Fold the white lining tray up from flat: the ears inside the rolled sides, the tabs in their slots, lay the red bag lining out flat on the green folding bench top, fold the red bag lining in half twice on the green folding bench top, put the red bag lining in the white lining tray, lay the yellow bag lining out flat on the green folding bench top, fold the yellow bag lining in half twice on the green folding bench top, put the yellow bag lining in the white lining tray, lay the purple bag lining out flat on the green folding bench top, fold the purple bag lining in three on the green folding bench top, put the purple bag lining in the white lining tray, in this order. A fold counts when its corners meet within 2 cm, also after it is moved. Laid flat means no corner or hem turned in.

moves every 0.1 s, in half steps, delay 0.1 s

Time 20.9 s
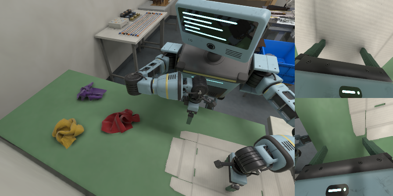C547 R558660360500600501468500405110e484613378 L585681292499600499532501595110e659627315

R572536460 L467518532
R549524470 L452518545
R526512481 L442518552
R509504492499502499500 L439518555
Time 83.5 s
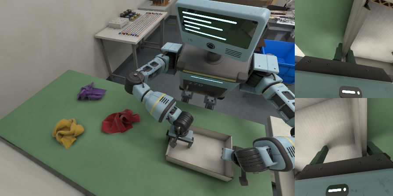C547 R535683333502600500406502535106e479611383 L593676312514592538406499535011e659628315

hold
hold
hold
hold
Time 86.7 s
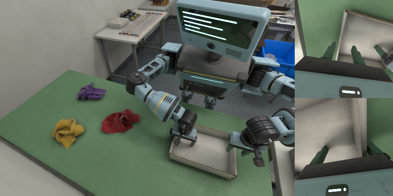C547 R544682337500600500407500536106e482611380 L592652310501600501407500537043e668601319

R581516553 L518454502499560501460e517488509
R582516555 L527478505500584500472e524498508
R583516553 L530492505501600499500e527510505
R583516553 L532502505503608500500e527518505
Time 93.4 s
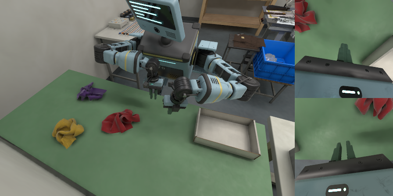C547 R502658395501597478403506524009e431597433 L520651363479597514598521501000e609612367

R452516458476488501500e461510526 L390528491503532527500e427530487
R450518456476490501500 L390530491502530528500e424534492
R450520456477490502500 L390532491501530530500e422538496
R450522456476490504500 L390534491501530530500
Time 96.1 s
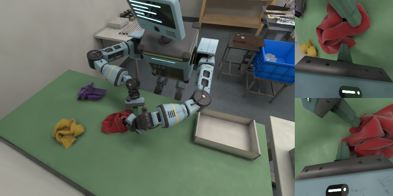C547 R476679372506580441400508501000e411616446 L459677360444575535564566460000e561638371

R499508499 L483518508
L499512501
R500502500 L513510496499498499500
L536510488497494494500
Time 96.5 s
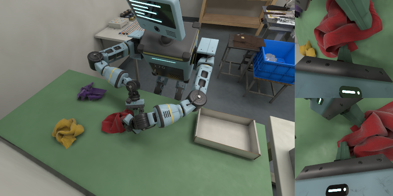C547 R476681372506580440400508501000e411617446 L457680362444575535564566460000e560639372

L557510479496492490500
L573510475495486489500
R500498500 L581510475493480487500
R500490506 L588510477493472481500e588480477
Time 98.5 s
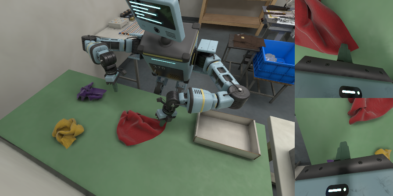C547 R440649411502599489504489401000e396602481 L512681362473596491590528532000e604626366

R459482536517448506500
R478490518511472503500
hold
hold
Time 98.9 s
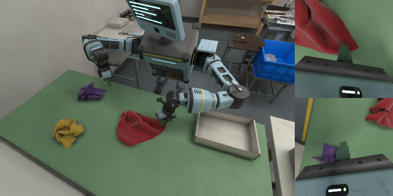C547 R433645417501600500535500406000e395603483 L512681362473596491590528532000e604626366

hold
hold
hold
B496499500
B486495500
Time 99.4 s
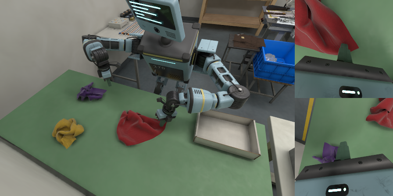C547 R433646417500600500535500407000e395603483 L512681362473596491590528532000e605626366

B472489501
B460483501
B450479501
B445478501
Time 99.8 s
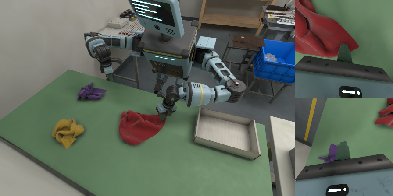C547 R434646434500600501536500407000e396603500 L513681379473596491590528532000e606626383

B445478501
B449479501
B456482500
B466486500
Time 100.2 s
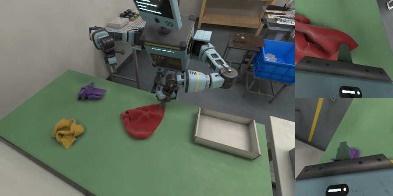C547 R436645458500600500536500407000e397603523 L515681403474596490590528533000e607626407

B480492500
B493497501
hold
hold
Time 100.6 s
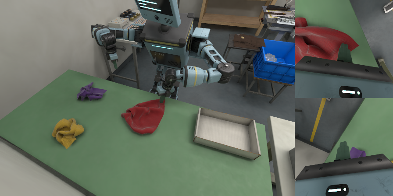C547 R436645463500600500536500407000e397603529 L515681409473596491590528533000e607626413

hold
L503508500499498499500
hold
hold
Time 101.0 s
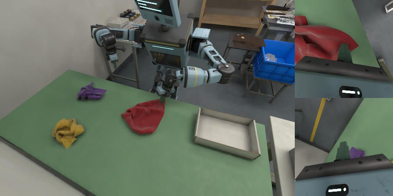C547 R436645463500600500536500407000e397603528 L515681409474596490590528533000e607626412

L505502511503500494500
L512504527505500487500
L520506544508502479500
L525508553509502475500
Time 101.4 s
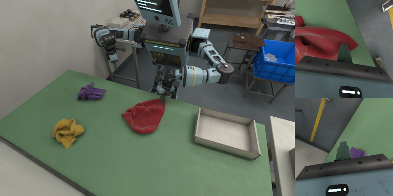C547 R436645463500600500536500407000e397603528 L517681414481598493592520534000e605625412

L521506543508500479500
L513502529505502487540
L511482514504506499540
L510460507505516509540
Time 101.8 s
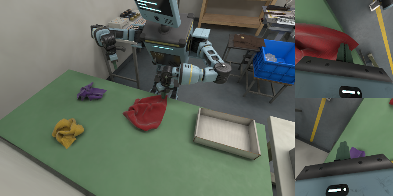C547 R436646463500600500536500407000e397603528 L520680420490599497594510532016e603624412

L520452509509538530540
L531462515511558547534e619514530
L536482515508562555500e626526543
L532496514504560557500
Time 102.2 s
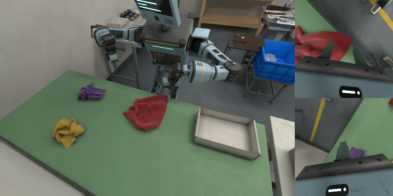C547 R436645463500600500536500407000e397603529 L526672423463592512593537499064e624626418

L528504515500554552500
L524506513497544547500
L520508509496532537500
L511506503497516520500
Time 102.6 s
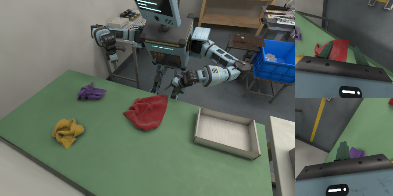C547 R436645463500600500536500407000e397603529 L531673425442577525573563473064e637631425

hold
hold
hold
L497512500501500501500
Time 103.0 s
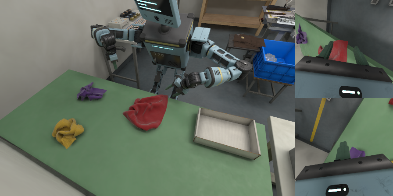C547 R436645463500600500536500407000e397603529 L532673426439575527568567469064e641633428

L494526503503502503500
L489540503504502504500
L483546502503500506500
L473540503
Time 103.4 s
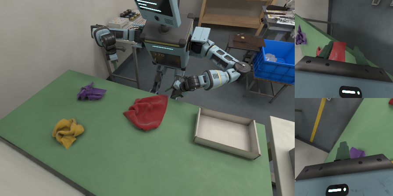C547 R436645463500600500536500407000e397603528 L529681426437572529565570470064e639637428

L466526508500500503490e472512485
L467508509501500501500
L477492508501498501483
L491486505
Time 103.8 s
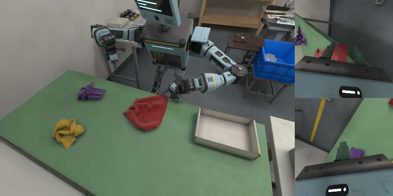C547 R436646463500600500536500407000e397602528 L523683428436571529565571471041e634639425

L500484503500500500480
L506486500
L507492496500500500476
L507496493
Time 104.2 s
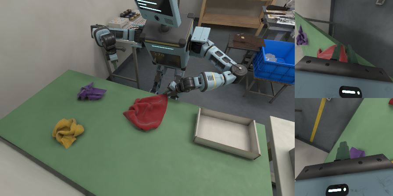C547 R436645463500600500536500407000e397602529 L523681428436571529565571471007e635638425

L507500493
L507500493
L504500493
hold
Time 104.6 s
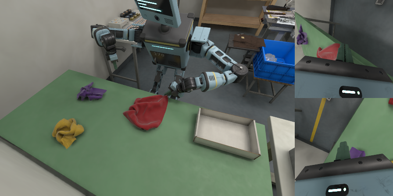C547 R436645463500600500536500407000e397602529 L525680427435571529565571471002e636637426

hold
L499486499507492499500
L497464497518484496500
L496434498533472494500
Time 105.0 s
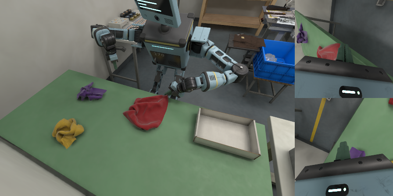C547 R436645463500600500536500407000e397602529 L525678426435570530566571477002e636637426

L494414500543462493500e510468499
L494400500550456492500e507464499
L496394498551456490500e504464499
L494384500551458487500e502458496
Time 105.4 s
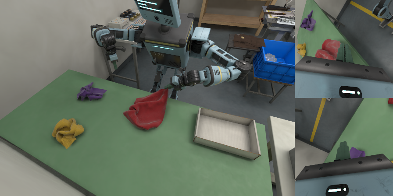C547 R436645463500600500536500407000e397602529 L524656426429563532571566525002e638629426

L493378501550460486500e496454493
L492372500550460486500e489452491
L492370500549462484500e482448490
L492368500549464484500e478446488
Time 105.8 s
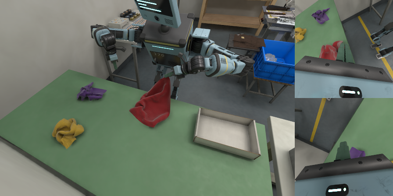C547 R436645463500600500536500407000e397602529 L523629426426559533563542565002e636619424

L491368503546466484500e475444491
L491370503537470484500e471436492
L491368503526474484500
L493372504516482482500
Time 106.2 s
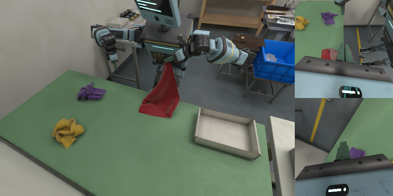C547 R436645463500600500536500407000e397603528 L521601427426559533550515586002e629605422

L491374505509488483500e443418498
L491374505503490483500e436418502
L493376510503492483500e421428501
L495390515502492484500e421444501
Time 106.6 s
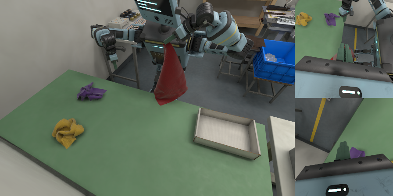C547 R436645463500600500536500407000e397603528 L520574428432566531544504590002e615588422

L501414524502492487500e432456504
L509456541503496492500
L515500557502498496500
L518544557
